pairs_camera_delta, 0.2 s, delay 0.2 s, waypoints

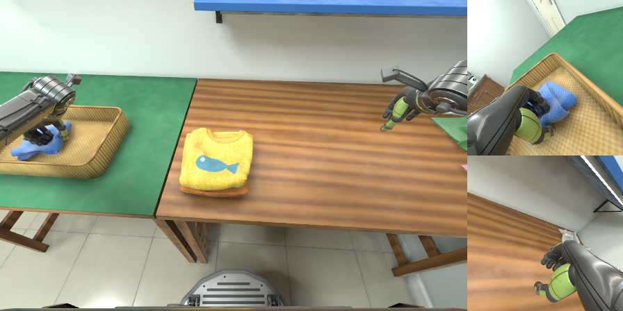R 416 -93 540, 0 51 86, 54 -72 43, 35, tips 15 22 124, 21 72 126, 4 72 126, -12 72 122, -28 75 109. L -566 -60 639, -15 60 78, 99 13 8, 28, tips 15 -26 125, 21 -69 126, 4 -69 125, -13 -68 122, -27 -66 109. Base. Head 0 52. Camera 490, 0 -62 -78

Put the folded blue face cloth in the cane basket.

R: position x=+0 y=+0 z=+0 rotation rx=+0.2 ry=+0.4 rz=+0.5 thumb thumb_x=+0 thumb_y=+0 thumb_z=+1 index index_x=+0 index_y=+0 index_z=+0 middle middle_x=+0 middle_y=+0 middle_z=+0 little little_x=+0 little_y=+0 little_z=+0 | L: position x=-2 y=+2 z=+2 rotation rx=-0.1 ry=+0.4 rz=-0.2 grip=-24 thumb thumb_x=+0 thumb_y=-8 thumb_z=+0 index index_x=+0 index_y=+11 index_z=+0 middle middle_x=+0 middle_y=+8 middle_z=+0 ring ring_x=+0 ring_y=+9 ring_z=+0 little little_x=+0 little_y=+8 little_z=+0 | base forward=+0 left=+0 turn_left=+0.0 | head pan=+0.1 tilt=+0.0
